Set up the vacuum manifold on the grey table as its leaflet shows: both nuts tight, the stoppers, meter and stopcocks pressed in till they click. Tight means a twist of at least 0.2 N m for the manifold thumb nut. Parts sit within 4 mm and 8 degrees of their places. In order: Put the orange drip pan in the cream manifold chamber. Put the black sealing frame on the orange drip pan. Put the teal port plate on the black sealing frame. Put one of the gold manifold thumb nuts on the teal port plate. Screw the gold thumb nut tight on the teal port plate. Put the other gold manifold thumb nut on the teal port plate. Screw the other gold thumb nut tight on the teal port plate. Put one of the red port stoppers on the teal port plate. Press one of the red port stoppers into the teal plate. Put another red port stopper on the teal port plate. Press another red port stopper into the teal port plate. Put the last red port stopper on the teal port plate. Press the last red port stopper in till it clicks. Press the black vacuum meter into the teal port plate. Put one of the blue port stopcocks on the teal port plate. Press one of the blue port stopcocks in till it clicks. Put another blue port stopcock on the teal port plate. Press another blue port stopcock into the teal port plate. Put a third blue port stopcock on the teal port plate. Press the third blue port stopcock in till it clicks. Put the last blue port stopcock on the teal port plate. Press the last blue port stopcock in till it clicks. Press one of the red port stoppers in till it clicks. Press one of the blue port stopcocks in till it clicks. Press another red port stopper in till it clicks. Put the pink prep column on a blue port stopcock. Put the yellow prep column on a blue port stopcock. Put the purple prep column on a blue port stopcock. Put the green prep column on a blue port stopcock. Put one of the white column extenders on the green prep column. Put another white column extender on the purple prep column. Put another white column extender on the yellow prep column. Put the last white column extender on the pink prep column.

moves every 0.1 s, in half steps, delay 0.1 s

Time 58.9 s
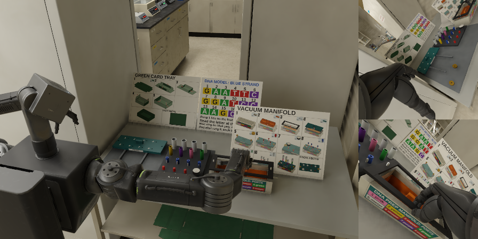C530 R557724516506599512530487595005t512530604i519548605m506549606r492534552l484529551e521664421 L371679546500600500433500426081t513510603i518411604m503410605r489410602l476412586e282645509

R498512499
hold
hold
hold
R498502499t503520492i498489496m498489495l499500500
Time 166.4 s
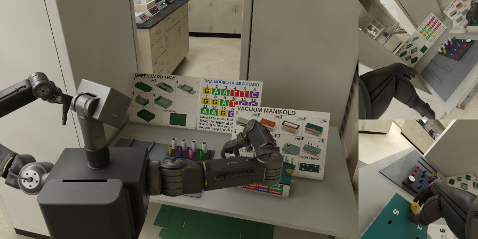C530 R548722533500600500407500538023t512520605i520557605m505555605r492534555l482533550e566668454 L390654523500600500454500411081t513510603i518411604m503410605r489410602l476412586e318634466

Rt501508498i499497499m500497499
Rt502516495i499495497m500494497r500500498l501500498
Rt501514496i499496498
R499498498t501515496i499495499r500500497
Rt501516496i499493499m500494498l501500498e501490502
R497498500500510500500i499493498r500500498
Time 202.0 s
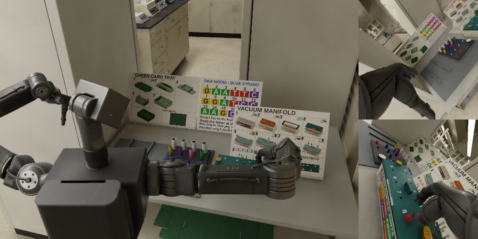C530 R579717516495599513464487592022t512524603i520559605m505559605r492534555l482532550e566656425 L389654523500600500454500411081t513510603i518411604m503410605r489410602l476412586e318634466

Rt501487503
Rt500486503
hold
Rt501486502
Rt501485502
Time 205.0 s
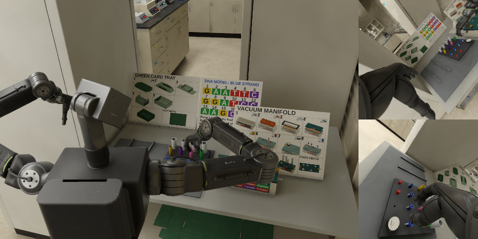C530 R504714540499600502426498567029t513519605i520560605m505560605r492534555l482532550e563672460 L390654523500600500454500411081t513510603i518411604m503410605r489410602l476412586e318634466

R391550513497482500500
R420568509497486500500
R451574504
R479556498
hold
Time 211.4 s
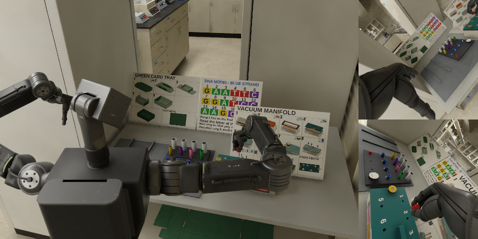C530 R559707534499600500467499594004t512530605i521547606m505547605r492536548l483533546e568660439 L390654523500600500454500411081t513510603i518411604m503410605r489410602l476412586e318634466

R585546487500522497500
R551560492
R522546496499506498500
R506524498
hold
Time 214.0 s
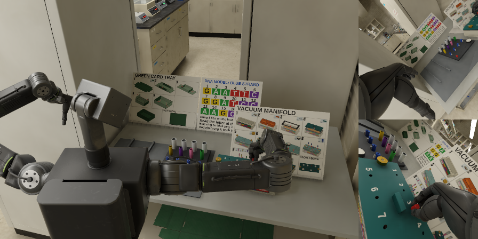C530 R574721532498600501479498598004t512530605i521547606m505547605r492536548l483533546e568661438 L390654523500600500454500411081t513510603i518411604m503410605r489410602l476412586e318634466

Rt500499500i500501500m500501500l501500500
Rt500499500i500502500m500502500l500500499
R498500497t500498500i500503500m500503500
R496496498t500498500i500503500m500503500
R497478500503500500500t500493499i499509499m500508499r500500502l500500501
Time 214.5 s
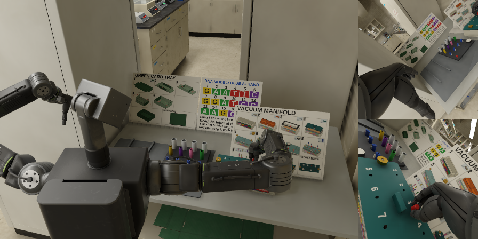C530 R574721532498600501479498598010t512527605i521550606m505550606r492536547l482533546e568661438 L390654523500600500454500411081t513510603i518411604m503410605r489410602l476412586e318634466

R496460505506500501500t500493500i499509499m500508500r500499503l500500503
R495458516514500502500r500497504
R493470525521500502500m500503500r500499505l500500502
R494486522518500501500l500500501
R495498514513500501500r500501503l500500501
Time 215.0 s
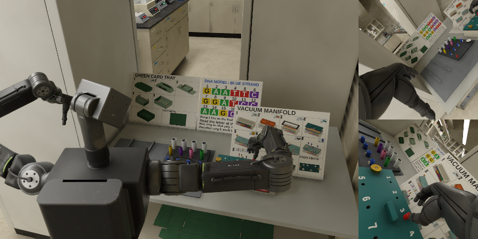C530 R573715535497599510479489597026t512520605i520559605m505558605r492534553l482532549e568660437 L390654523500600500454500411081t513510603i518411604m503410605r489410602l476412586e318634466

R496506505i500499500r500500502
R497512500
R498516497
R499520496
R499520496
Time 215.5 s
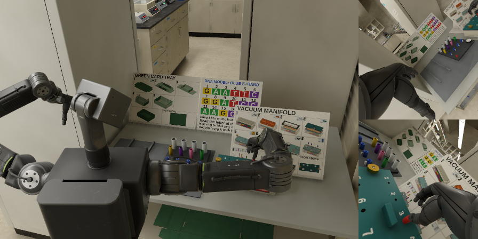C530 R573717537497599514479486597026t512520605i520558605m505559605r492534555l482532550e568660437 L390654523500600500454500411081t513510603i518411604m503410605r489410602l476412586e318634466

R499524498t500499500
R498524501
R498522504t500496501
R501522504
R504522505t501494502
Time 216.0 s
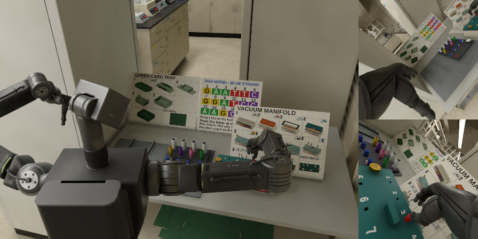C530 R572717536498599514480486597022t512524603i520558605m505559605r492534555l482532550e568661437 L389654523500600500454500411081t513510603i518411604m503410605r489410602l476412586e318634466

R503522500t501494502
R499522498t501493502
R502522499t500492502
R503520500t500491502
Rt501490502
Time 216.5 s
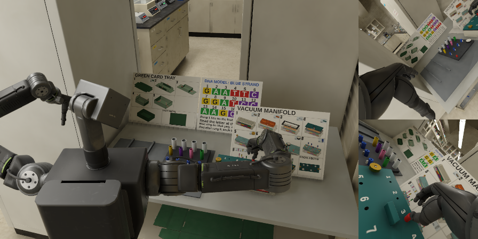C530 R573717536498599514480486597021t513524603i520558605m505559605r492534555l482532550e568660437 L389654523500600500454500411081t513510603i518411604m503410605r489410602l476412586e318634466

R501520504t500489502
Rt500488502
R500522503t500488502
Rt500488502
Rt500488502
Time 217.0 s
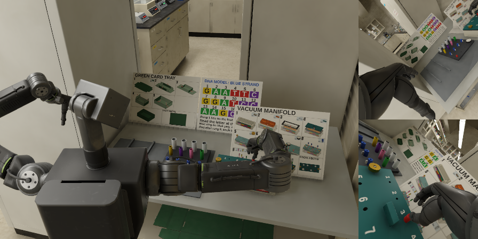C530 R573717536498599514480486597023t513522604i520558605m505559605r492534555l482532550e568661437 L389654523500600500454500411081t513510603i518411604m503410605r489410602l476412586e318634466

Rt500487502
hold
Rt500487502
Rt500486502
Rt500484502i500502500m500501500
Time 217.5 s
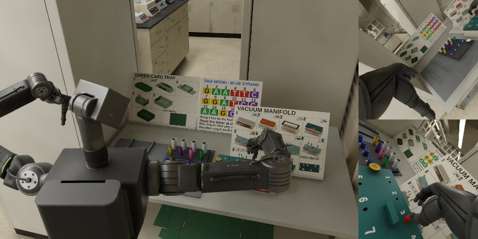C530 R573717536498599514480486597024t513522604i520558605m505559605r492534555l482532550e568661437 L389654523500600500454500411081t513510603i518411604m503410605r489410602l476412586e318634466

R503522500
R503520500t501484502m500501500
R503514500t501484501
R503508500t501484501
R500500500501500502500
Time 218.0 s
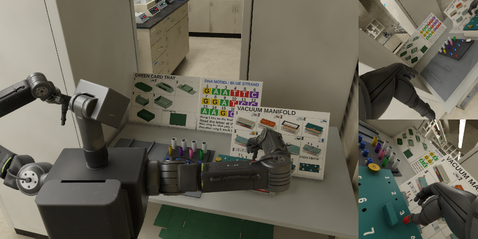C530 R573717537498599514480486597028t513519605i520560605m505560605r492534555l482532550e568661438 L389654523500600500454500411081t513510603i518411604m503410605r489410602l476412586e318634466

R492486499501498502500
R474464499500494500500t500487500
R447452502499490498500t499500500
R410458506498482497500t499510499
R384478511498476497500t500512499
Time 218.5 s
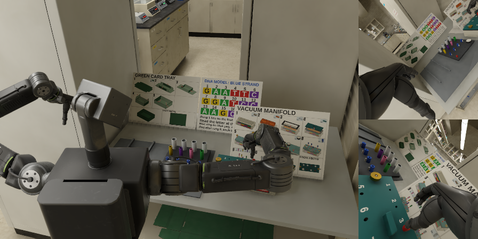C530 R569712537497599513477487596042t513505605i520560605m505560605r492534555l482532550e568660437 L390654523500600500454500411081t513510603i518411604m503410605r489410602l476412586e318634466

R372492512498472497500t500509499
R369504511495472496500
R369508511495472496500
R369512511496472498500t500501500e496530552
R369514511496472498500e493526562
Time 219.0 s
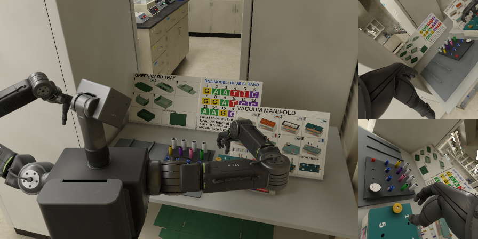C530 R539711540499600509456491589030t513518605i520560605m505560605r492534555l482532550e567663442 L390654523500600500454500411081t513510603i518411604m503410605r489410602l476412586e318634466

R369514511496472498500e487532567
R369516511496472498500e483532575
R372518512496472498500e476536579
R372518512496472498500
R371520510496474498500
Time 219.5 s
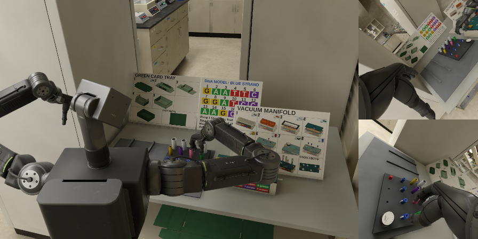C530 R510714543499600505437495578029t513518605i520560605m505560605r492534555l482532550e564670458 L390654523500600500454500411081t513510603i518411604m503410605r489410602l476412586e318634466

R371524510494474499500
R374528511494474499500
R377534511496472501500
R390546509497476500500
R418560506500482500500
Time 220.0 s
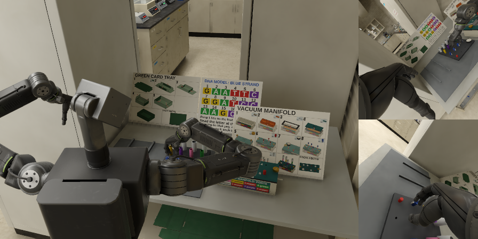C530 R484720546500600501424499565029t513518605i520560605m505560605r492534555l482532550e554679477 L390654523500600500454500411081t513510603i518411604m503410605r489410602l476412586e318634466

R450558502500490500500
R480538500
hold
hold
hold
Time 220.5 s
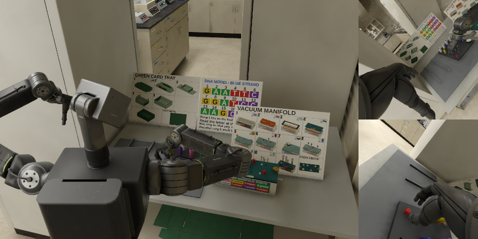C530 R473730547500600500419500558029t513518605i520560605m505560605r492534555l482532550e547685484 L390654523500600500454500411081t513510603i518411604m503410605r489410602l476412586e318634466

R499498498
R499508498t500505500i499495500m500495500
R498528497
R498544497t500505500i500494500m500495500
R499546496t500505500i500494500m500495500
R500534497t500504500i500495500m500495500
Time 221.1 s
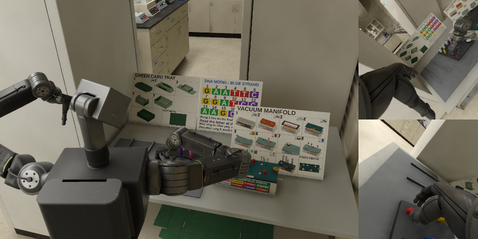C530 R472734547500600500419500558020t513523605i520555605m505555605r492534555l482532550e547687483 L390654523500600500454500411081t513510603i518411604m503410605r489410602l476412586e318634466

R500520497t500505500i500494500m500495500
Rt500505500i500494500m500495500
Rt500505500i500494500m500495500
Rt500500499i500494500m500495500
Rt500504499i500498499m500499499
